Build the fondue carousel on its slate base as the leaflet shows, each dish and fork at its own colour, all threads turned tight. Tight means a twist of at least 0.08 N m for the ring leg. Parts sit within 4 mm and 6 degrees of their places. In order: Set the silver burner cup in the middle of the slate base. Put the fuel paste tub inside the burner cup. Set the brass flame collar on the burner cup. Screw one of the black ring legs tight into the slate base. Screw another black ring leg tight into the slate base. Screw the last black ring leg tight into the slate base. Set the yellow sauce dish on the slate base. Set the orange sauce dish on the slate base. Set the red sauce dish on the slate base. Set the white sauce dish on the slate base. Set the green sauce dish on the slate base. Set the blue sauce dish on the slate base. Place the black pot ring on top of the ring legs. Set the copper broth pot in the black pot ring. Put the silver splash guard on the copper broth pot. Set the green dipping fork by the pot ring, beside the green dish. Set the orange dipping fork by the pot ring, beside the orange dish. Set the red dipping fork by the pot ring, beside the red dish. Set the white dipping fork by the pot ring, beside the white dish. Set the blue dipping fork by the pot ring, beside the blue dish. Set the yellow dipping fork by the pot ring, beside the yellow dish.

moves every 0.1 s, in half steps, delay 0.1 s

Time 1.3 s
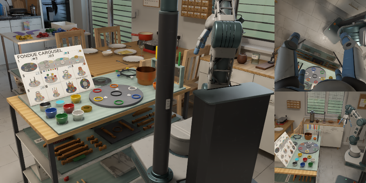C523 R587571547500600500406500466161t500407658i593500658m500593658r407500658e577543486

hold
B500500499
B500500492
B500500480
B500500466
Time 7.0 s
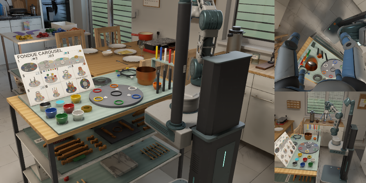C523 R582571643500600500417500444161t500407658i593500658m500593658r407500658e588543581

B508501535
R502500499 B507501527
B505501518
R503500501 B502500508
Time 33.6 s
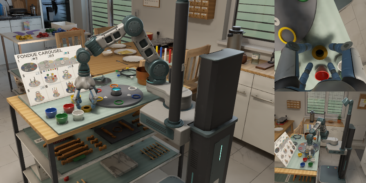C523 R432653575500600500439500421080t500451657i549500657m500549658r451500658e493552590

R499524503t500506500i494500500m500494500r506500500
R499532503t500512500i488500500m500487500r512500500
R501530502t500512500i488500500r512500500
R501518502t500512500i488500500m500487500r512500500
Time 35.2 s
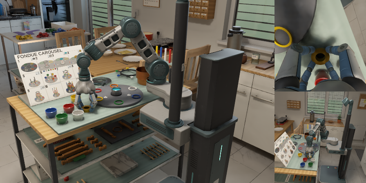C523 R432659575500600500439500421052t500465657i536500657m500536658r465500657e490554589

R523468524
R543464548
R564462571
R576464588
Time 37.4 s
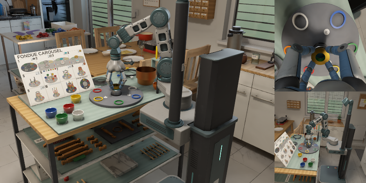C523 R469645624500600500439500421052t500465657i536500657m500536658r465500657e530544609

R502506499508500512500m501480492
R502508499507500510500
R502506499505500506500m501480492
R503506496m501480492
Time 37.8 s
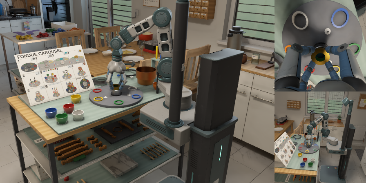C523 R469646624494600503439499420052t500465657i536500657m500536658r465500657e533543608

R505502496500500500500m501480492
R505502497496500497500m501480492
R500502500495500494500m501480492
R498504501493500490500m501480492
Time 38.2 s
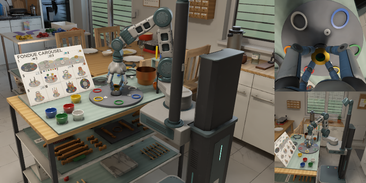C523 R470647623494600504439500421052t500465657i536500657m500536658r465500657e533543608

R496508502494500492500m502480492
R496506502497500495500m502480492
Rm502480492
Rm502480493
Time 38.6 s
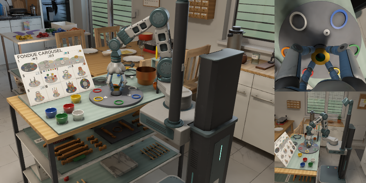C523 R469648623500600500439500421052t500465657i536500657m500536657r465500657e529544609

Rm502480493
Rm502480493
Ri481500493m502480493
Rm502480493
Rt500506498i490500497m501490497r509500497
Rt500499500i500500501m500499500r501500500
R500498500t500498500i502500500m500502500r498500500
Rt500496500i504500500m500504500r496500500
Rt500492500i508500499m500509499r491500499
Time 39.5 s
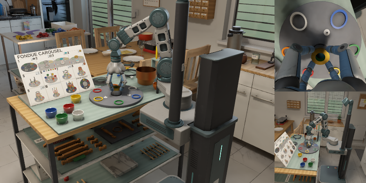C523 R469648623500600500439500421056t500463657i538500658m500538658r463500658e529544609

Rt500492500
Rt500495500i505500500m500505500r494500500
hold
R503490501
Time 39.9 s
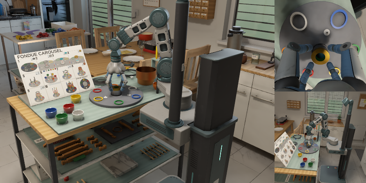C523 R469648623500600500439500421071t500455657i545500657m500545657r455500657e529544609

R505478502t500505500i494500500m500494500r505500500
R524466504t500511500i488500500m500488500r512500500
R546460509t500511500i488500500m500488500
R575454512500494500500t500511500i488500500m500488500r512500500
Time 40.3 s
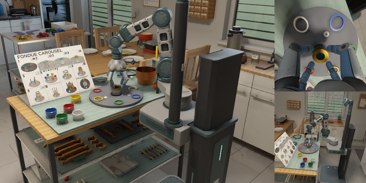C523 R472643624500600501439500421058t500462657i538500657m500538658r461500657e533543609

R596452515499488498500t500505500i496500500m500496500r505500500
R608450516499484498500t500503499i494500498m500494498r506500498
R611450517499482498500t500504500i496500500m500495500r504500500
R613450516499480498500i496500500
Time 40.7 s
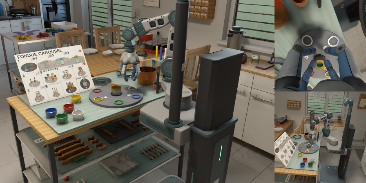C523 R492633627500600501446500416042t500469657i530500657m500530657r470500657e553543606

R613450516499480498500r502500501
R611454522499480498500i497500499m500497499r503500499
R609458527499482498500t500506498i489500496m500489496r510500496
R599466530499486498500t500502500i497500499m500496499r503500499
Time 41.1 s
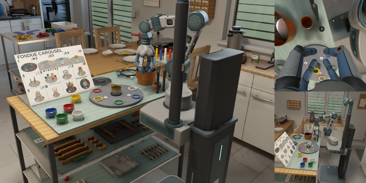C523 R515623631499600500459500409034t500473657i526500657m500526657r473500657e576546598

R583474529499492498500t500505498i492500497m500492497r508500497
R560486522499496498500t500498501i505500502m500506502r496500502e523498480
R538494515e515496490
R522500509i506500503r495500503e506498495
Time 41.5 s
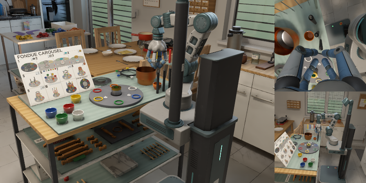C523 R531618636499600500464499407026t500476656i521500655m500521656r478500655e585547590

R509500505t500498501
R504502503
hold
hold
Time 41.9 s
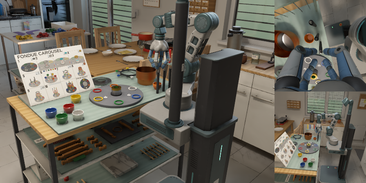C523 R533618637500600500464500407034t500474657i526500658m500526657r474500658e586547589

hold
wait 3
R499510498
R499522498502498499500
R501538497
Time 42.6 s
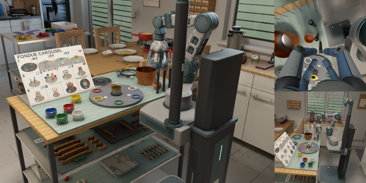C523 R533620637500600500464500407034t500473658i526500658m500526657r474500658e586547589

R501548497t500505500i495500500m500496500r505500500
R499544498
R499530498t500505500i494500500m500496500r506500500
R499516498t500505500i494500500m500496500r506500500
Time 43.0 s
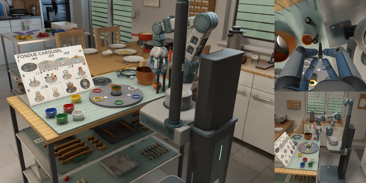C523 R533629637500600500464500407027t500478658i523500658m500523657r477500658e585547590

Rt500505500i494500500m500496500r506500500
R500500500t500505500i494500500m500496501r506500500
Rt500505500i494500500m500496501r506500500
Rt500505500i494500500m500495500r506500500
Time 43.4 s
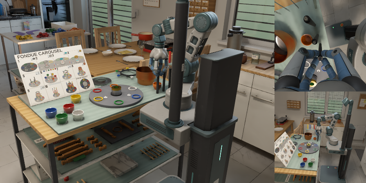C523 R533630637500600500465501407017t500483658i517500658m500519658r483500658e585546590

Rt500501499i499500499m500494499r501500499
Rt500500499m500494499
R500494500t500506497i490500495m500493497r510500495
R500484500t500514493i479500489m500484491r521500489
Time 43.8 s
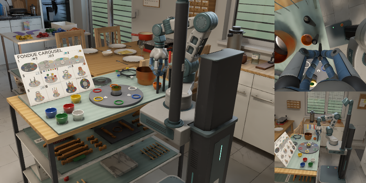C523 R533630637500600500464501407013t500483658i516500658m500515658r484500658e585546590

R493474499t500521489i469500482m500474483r530500482
R482470495t500521488i468500480m500472481r532500480
R460468486500496500500
R435468476500492500500
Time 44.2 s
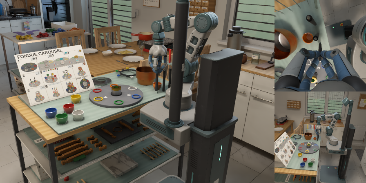C523 R530624636500600501465501406010t500486657i514500658m500514657r486500658e585547590

R412468470500480500500
R396468464500464500500
R388470461498452501500
R387470459498446501500
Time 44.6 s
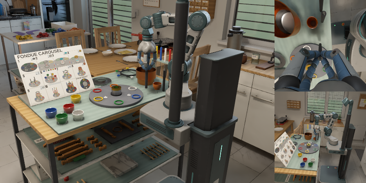C523 R512618629500600501483501401010t500486657i514500658m500514657r486500658e579546598

R387472459500444500500
R386474458500442500500
R386478458498442501500
R384484463499444503500
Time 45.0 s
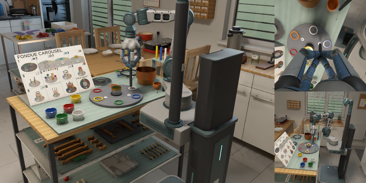C523 R488612621501600500523500403010t500486657i514500658m500514657r486500658e561543605

R384494468501446502500
R382504468501450502500
R393520472501460502500
R417536480499474503500
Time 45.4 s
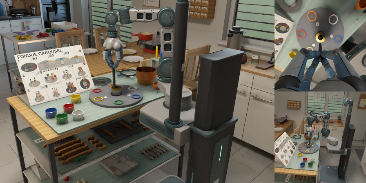C523 R464611613500600500558500418010t500486657i514500658m500514657r486500658e538543607

R446544489499488503500i469499479r531499479
R473540495i469499479r531499479
R491528500i469499479r531499479
R498516501i469499479r531499479
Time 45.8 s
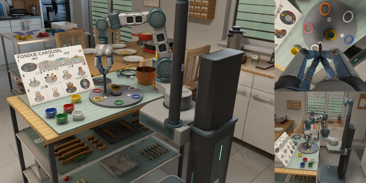C523 R453620611500600500565500424010t500486657i514500658m500514657r486500658e525544606

R501508502500500500500i469498479r531498479
Ri469498479r531498479
Ri469498479r531498479
Ri469498479r531498479
